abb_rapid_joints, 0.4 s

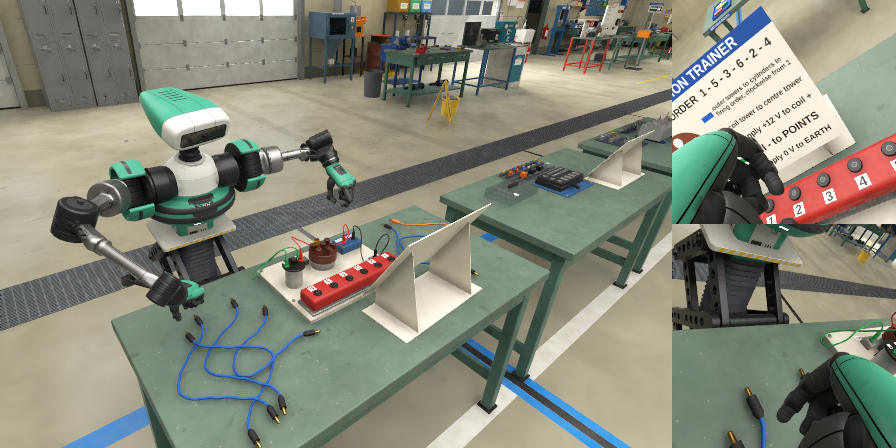R joints 117 41 -123 72 -32 97 73, 473 -229 129, -20 -3 -98, -64 76 11, 16, tips 15 25 124, 15 68 125, 6 44 74, -10 40 66, -21 39 59. L joints 119 83 -82 121 80 -86 46, 465 327 291, 0 -1 -100, -99 -15 0, 10, tips 18 -29 107, 17 -65 108, 6 -43 74, -10 -41 66, -21 -39 60. Torso joints 212. Base. Camera 1425 -497 917, -67 57 -48, 63 77 4
T_ROB_R: MoveAbsJ [117.1,41.4,-123.4,71.7,-31.8,97.0,73.0], vmax, fine, tool0;
T_ROB_R: g_MoveTo 15.5;
T_ROB_R: Set_thumb [14.7,25.3,124.3];
T_ROB_R: Set_index [15.1,67.9,125.1];
T_ROB_R: Set_middle [6.5,43.7,74.0];
T_ROB_R: Set_ring [-9.9,40.1,65.9];
T_ROB_R: Set_little [-21.3,39.0,59.5];
T_ROB_L: MoveAbsJ [119.0,83.0,-81.7,121.3,80.0,-86.3,45.7], vmax, fine, tool0;
T_ROB_L: g_MoveTo 10.4;
T_ROB_L: Set_thumb [17.7,-28.9,106.7];
T_ROB_L: Set_index [17.4,-65.1,107.9];
T_ROB_L: Set_middle [6.5,-43.5,74.0];
T_ROB_L: Set_ring [-9.9,-40.6,66.3];
T_ROB_L: Set_little [-21.4,-39.2,59.7];
Set_torso [212.5];
Set_base [0.0,0.0,0.0];

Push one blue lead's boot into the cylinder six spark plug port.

T_ROB_R: MoveAbsJ [112.2,35.1,-126.9,62.3,-24.8,97.2,90.4], vmax, fine, tool0;
T_ROB_R: g_MoveTo 15.8;
T_ROB_R: Set_thumb [14.7,25.0,124.7];
T_ROB_R: Set_index [15.2,68.7,125.4];
T_ROB_R: Set_middle [6.4,43.7,74.0];
T_ROB_R: Set_ring [-9.9,40.1,65.4];
T_ROB_R: Set_little [-21.1,39.4,59.3];
T_ROB_L: MoveAbsJ [119.1,83.0,-81.6,121.2,80.1,-86.5,45.7], vmax, fine, tool0;
T_ROB_L: g_MoveTo 10.7;
T_ROB_L: Set_index [17.4,-64.8,107.8];
T_ROB_L: Set_middle [5.7,-43.6,74.4];
T_ROB_L: Set_ring [-9.9,-40.6,66.5];
T_ROB_L: Set_little [-21.2,-39.2,59.7];
Set_base [0.0,-0.1,0.0];
